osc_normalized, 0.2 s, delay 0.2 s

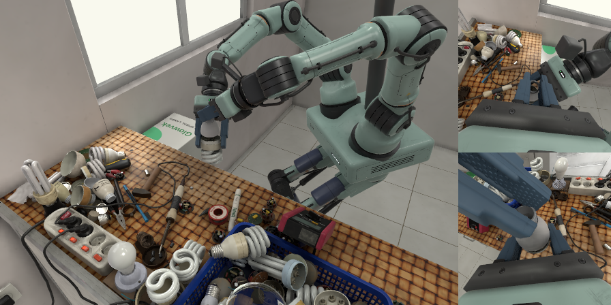R 460 213 896, 22 78 -58, 96 -29 -2, 54. L 462 203 980, 54 -58 -61, -73 -68 1, 20. Camera 531 832 1365, -15 -76 -63, -98 20 -1

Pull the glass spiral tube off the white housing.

[0.000, 0.000, 0.000, 0.000, 0.000, 0.000, 0.06, 0.000, 0.000, 0.000, 0.000, 0.000, 0.000, 1.00]
